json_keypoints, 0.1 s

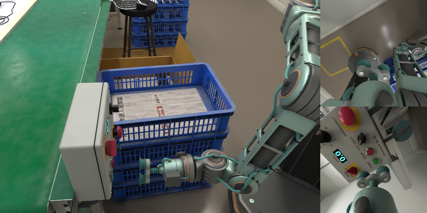R 618 -422 760, 66 -75 -1, 20 19 -96, 40. L 455 -57 939, 0 0 -100, 0 -100 0, 40. Camera 902 -175 1296, -63 -43 -65, -58 82 3
{"right": {"points": [539.5, -331.9, 761.6, 612.4, -427.9, 789.3, 624.4, -416.8, 731.6]}, "left": {"points": [454.9, -56.9, 1059.2, 454.9, -86.9, 939.1, 454.9, -26.9, 939.2]}}

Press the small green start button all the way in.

{"right": {"points": [523.5, -312.8, 760.8, 595.9, -409.0, 789.1, 608.1, -398.1, 731.3]}, "left": {"points": [455.2, -57.5, 1058.9, 455.2, -87.5, 938.9, 455.1, -27.5, 938.9]}}
